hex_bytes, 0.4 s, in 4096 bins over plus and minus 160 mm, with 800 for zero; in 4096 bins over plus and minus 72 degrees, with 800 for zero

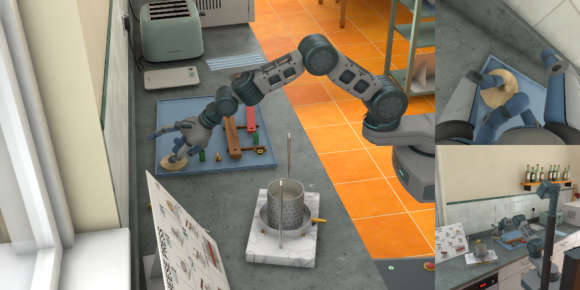R -191 970 1502, -66 74 11, 16 0 99, 33, tips 0 -24 157, 91 0 158, 0 28 158, 24 0 104. Base. Camera 1927, -3 53 85, 100 6 0

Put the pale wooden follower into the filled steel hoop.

800800800800800800E0780086E7FD8008008008007A880C7F28007DC800800800
